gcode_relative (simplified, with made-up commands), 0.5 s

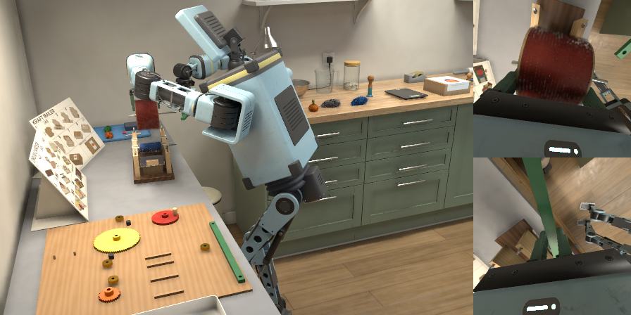R 468 -224 1006, 0 -1 -100, -97 -24 0, 19. L 558 -20 1085, -1 1 -100, -83 -56 0, 100. Base. Camera -607 1741 1620, 36 -86 -36, -93 -37 -4

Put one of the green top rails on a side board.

T1 G91 G1 X-29.6 Y-43.6 Z0.4 A-0.2 B0.1 C-5.7 S0.3
T2 G91 G1 X0.5 Y-9.7 Z-22.1 A0.0 B0.0 C-0.8 S89.8
